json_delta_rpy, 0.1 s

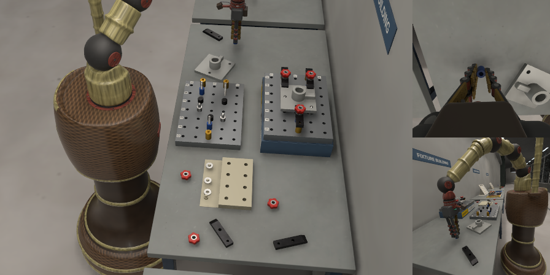R 485 595 56, 0 0 -100, 0 -100 0, 20. Base. Camera 494 -1280 1427, -5 67 -74, 100 8 0

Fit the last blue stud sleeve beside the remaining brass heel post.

{"arm": {"position": {"x": -1.8, "y": -24.3, "z": 9.4}, "grip": 0.08}}
